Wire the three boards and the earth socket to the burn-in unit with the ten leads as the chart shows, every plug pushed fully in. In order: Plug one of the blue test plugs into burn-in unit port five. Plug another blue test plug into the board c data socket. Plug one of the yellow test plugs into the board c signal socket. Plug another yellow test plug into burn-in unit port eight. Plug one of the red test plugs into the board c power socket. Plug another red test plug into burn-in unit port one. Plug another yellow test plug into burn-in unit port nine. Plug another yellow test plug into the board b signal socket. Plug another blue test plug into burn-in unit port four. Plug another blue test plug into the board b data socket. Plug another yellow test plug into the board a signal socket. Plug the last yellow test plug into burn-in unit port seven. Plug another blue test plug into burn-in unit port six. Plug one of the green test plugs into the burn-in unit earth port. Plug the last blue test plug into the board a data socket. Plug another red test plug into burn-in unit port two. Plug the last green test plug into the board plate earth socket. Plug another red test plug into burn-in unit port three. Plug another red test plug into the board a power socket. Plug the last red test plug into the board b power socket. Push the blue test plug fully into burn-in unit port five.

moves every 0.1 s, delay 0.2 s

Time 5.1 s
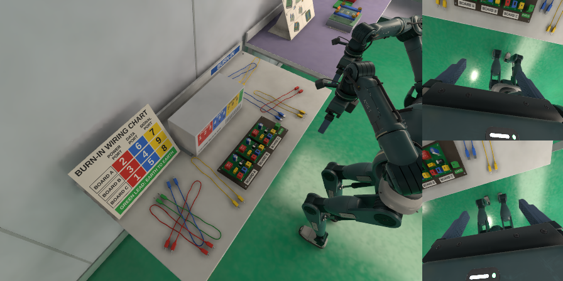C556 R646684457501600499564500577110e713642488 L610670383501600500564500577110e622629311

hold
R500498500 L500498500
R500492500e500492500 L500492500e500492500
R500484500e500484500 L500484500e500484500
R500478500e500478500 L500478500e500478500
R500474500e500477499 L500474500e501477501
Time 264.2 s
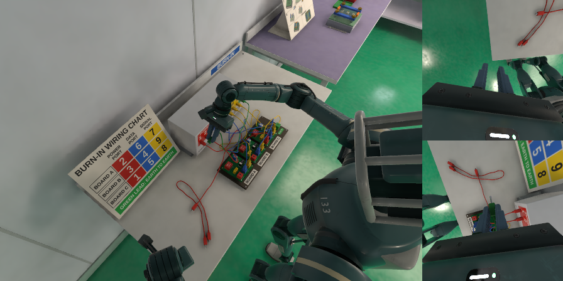C556 R504700384475593473424499566013e589667416 L479694269495600507583500555022e513661200

R543482540514482492500e525479512
R537487536512484494500e526474511
R531490530510487495500e526476509
R521494521507491497500e517484505
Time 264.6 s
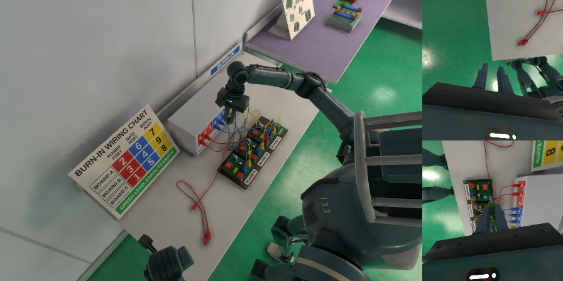C556 R524689402494599489409499542013e597658421 L479694269495600507583500555022e513662200

R512497513505495498500
R505499506502498499500
R502499502
hold
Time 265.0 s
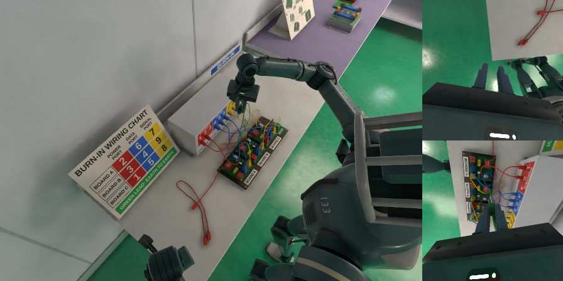C556 R534686411499600500404500529013e605651423 L479694269495600507583500555022e513662200

hold
R506502507502497499500e508496502
R514504516504494499500e516492504
R527507530507490499500e530498508
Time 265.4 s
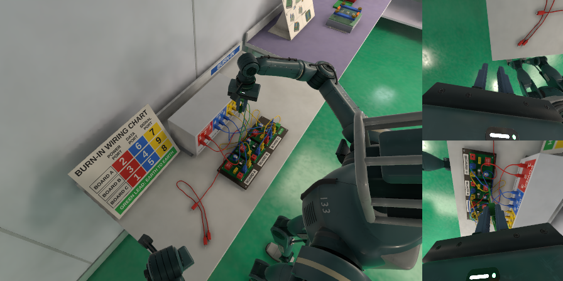C556 R535686412500600500404500529013e606651423 L479694269495600507583500555022e513662200

R537511540511486498500e538503509
R543514546514484498500e546505508
R545515546516483499500
R547516545518483500500
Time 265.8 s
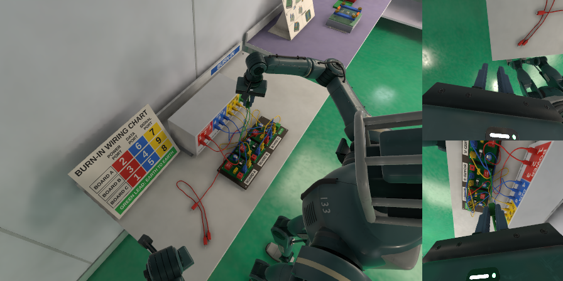C556 R545689423501599510401499515013e617650426 L479694269495600507583500555022e513661200

R549518542518483500500
R549521536518482502500
R548523531519482503500
R548527522520482505500
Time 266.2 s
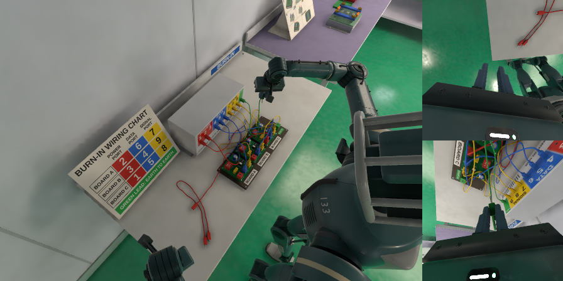C556 R565696442496594534401499489013e641655427 L479694269495600507583500555022e513662200

R546533512520482506500
R540539500519482508500
R533544491517483508500
R522550488514486508500
